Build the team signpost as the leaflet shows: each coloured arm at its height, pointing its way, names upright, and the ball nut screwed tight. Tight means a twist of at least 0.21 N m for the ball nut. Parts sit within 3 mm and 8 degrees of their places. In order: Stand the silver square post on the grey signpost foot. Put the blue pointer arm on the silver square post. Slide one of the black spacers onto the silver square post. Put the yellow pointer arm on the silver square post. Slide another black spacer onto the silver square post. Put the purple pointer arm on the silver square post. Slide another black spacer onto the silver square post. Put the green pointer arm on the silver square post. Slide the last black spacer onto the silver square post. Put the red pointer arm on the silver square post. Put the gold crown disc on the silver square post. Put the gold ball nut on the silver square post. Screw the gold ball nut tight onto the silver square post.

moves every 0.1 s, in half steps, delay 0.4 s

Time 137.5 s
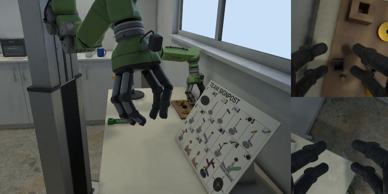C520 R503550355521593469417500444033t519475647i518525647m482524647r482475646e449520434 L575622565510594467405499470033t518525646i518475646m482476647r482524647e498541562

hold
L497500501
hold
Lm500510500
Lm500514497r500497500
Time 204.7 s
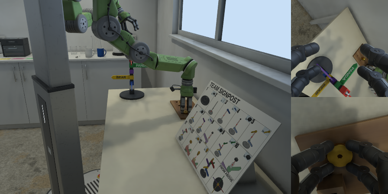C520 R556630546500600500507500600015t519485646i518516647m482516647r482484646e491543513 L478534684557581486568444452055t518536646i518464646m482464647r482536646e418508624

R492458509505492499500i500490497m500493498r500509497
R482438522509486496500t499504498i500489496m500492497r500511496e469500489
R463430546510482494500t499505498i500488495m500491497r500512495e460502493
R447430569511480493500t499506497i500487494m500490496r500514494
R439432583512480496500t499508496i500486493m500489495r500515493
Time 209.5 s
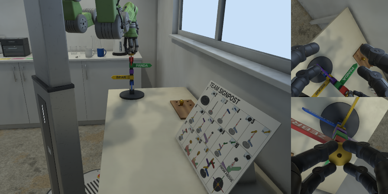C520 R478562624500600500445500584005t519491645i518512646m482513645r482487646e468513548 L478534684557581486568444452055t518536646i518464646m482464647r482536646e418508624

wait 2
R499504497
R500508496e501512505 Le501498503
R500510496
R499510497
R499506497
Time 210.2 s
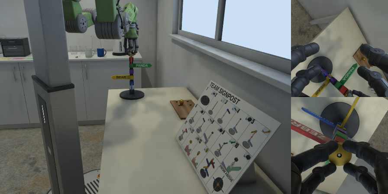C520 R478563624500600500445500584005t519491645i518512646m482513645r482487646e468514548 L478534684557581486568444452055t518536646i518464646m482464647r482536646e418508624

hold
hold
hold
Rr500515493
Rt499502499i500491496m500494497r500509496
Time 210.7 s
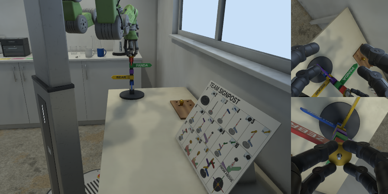C520 R478566624500600500445500584005t519491645i518512646m482513645r482487646e468516548 L478534684557581486568444452055t518536646i518464646m482464647r482536646e418508624

Rt499493501i500502499m500503500r500498499
Rt499487501i500509500m500509501r500492500
Rt500487502i500511501m500510502r500491501
Rt500493501m500507501r500492501
Ri500503500r500496500
Ri500501500r500499500
hold
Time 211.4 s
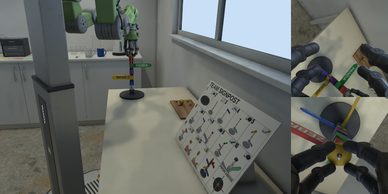C520 R478566624500600500445500584013t518485646i518514646m482515645r482485646e468516548 L478534684557581486568444452055t518536646i518464646m482464647r482536646e418508624

hold
R499484497
R503466495
R523450486510502494500
R548448475520506491500
R576478459522506490500
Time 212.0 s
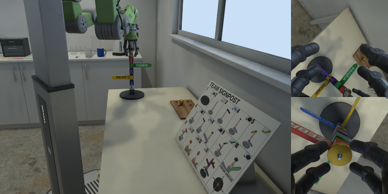C520 R478566624500600500445500584028t518478647i518522646m482522646r482478647e468516548 L478534684557581486568444452055t518536646i518464646m482464647r482536646e418508624

R600514450520506491500
R604544450515506495500
R599560452509506496500
R593572453507504497500
R587576452504504498500
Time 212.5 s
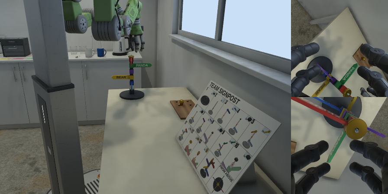C520 R490557618506599513448492585028t518478647i518522646m482522646r482478647e470517540 L478534684557581486567444452055t518536646i518464646m482464647r482536646e418508624

R582578449
R581578446498502499500
R580578440497504501500
R581576439495504501500
R579576438492502502500
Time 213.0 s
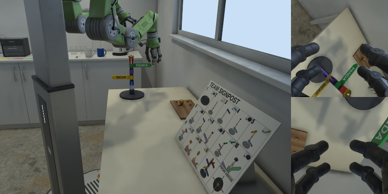C520 R516575606509598520452487587028t518478647i518522646m482522646r482478647e475530527 L478535685557581486568444453055t518536646i518464646m482464647r482536646e418508624

R577574437491502504500
R577572434490502506500
R574570435488502504500
R564564440486502503500
R550556451485502505500
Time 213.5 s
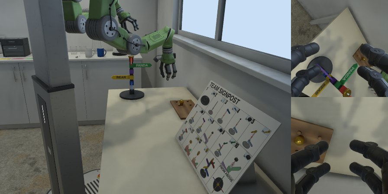C520 R537595590507599515454490588028t518478647i518522646m482522646r482478647e481537523 L478534684557581486568444452055t518536646i518464646m482464647r482536646e418508624

R532540470488502504500
R515526486492502502500
R504514493495500501500
R499506497
hold
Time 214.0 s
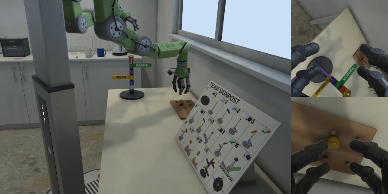C520 R554613575501600503456497590028t518478647i518522646m482522646r482478647e493538525 L478534684557581486568444452055t518536646i518464646m482464647r482536646e418508624

hold
hold
hold
hold
hold
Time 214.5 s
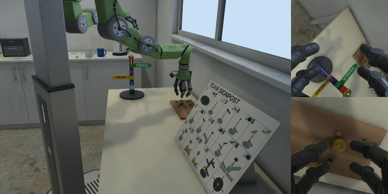C520 R555616574500600500456500590028t518478647i518522646m482522646r482478647e496537527 L478534684557581486568444452055t518536646i518464646m482464647r482536646e418508624

R498498499
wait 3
R499508497
R499518497
R498530496
R498536496499500497500
R498536496
R499530497
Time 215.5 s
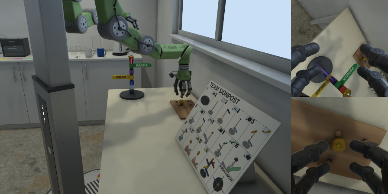C520 R555616574500600500456500590028t518478647i518522646m482522646r482478647e496537527 L478534684557581486568444452055t518536646i518464646m482464647r482536646e418508624

R499524497
R499516497
R499508497
hold
hold
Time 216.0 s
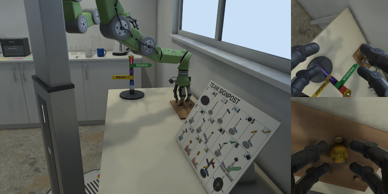C520 R555625574500600499456501590028t518478647i518522646m482522646r482478647e497539528 L478534684557581486568444452055t518536646i518464646m482464647r482536646e418508624

Rt500504500i500498500m500498500r500503500
Rt500506500i500495500m500495500r500505500
Rt500506500r500505500
Rt500506500i500495500m500495500r500505500
Rt500506500i500495500m500495500r500505500
Rt500506500i500495500m500495500r500505500
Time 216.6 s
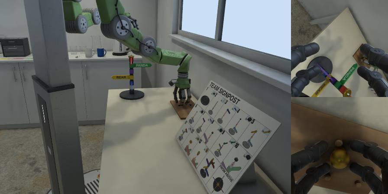C520 R555628574501600500456501590027t518479647i518522646m482522646r482478647e498539528 L478534684557581486568444452055t518536646i518464646m482464647r482536646e418508624

Rt500506500i500495500m500495500r500505500
Rt500506500i500495500m500495500r500505500
Rt500505500i500495500m500495500r500505500
Ri500495500m500495500r500505500
Ri500495500m500500499r500506500
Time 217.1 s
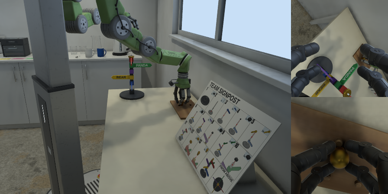C520 R555628574501600500456501590009t518489647i518514647m482515647r482486647e498539528 L478534684557581486568444452055t518536646i518464646m482464647r482536646e418508624

Rt500503499i500498499m500498499r500502499
Rt500506497i500493497m500492497r500507497
Rt500510495i500488494m500486495r500511494
R498496499t500511495i500486493m500485494r500513493
R498482499t500510495r500512494
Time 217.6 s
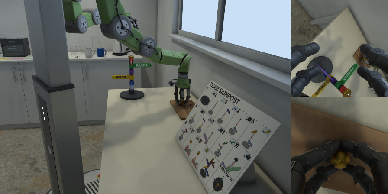C520 R555628574501600500456501590000t518494648i518508647m482510647r482492647e498539528 L478534684557581486568444452055t518536646i518464646m482464647r482536646e418508624

R498466499502498501500
R494454499505480499500t500506497i500491496m500492497r500508497
R488446500508458495500t499507497i500490496
R476440505511442493500t499508496i500488495m500490495r500510495
R467436513512436491500i500487494m500489494r500511494
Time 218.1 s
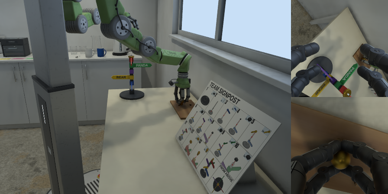C520 R555626574501600500456501590000t519496646i518508646m482507646r482495646e497539528 L478534684557581486568444452055t518536646i518464646m482464647r482536646e418508624

R454434522512432488500t500509495m500488494r500512494
R446430528511430486500
R439430531509430485500
R436432537506430485500
R433432542505432484500
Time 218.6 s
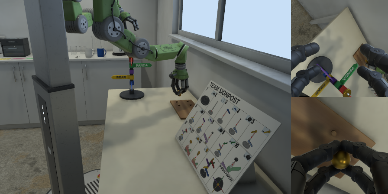C520 R551612576504600509425498566000t519496647i518508646m482507646r482495646e489541522 L478534684557581486568444452055t518536646i518464646m482464647r482536646e418508624

R432432543506432482500
R431434545504430481500
R430436547500430481500
R428438550498432480500i500487494
R430440551497432482500
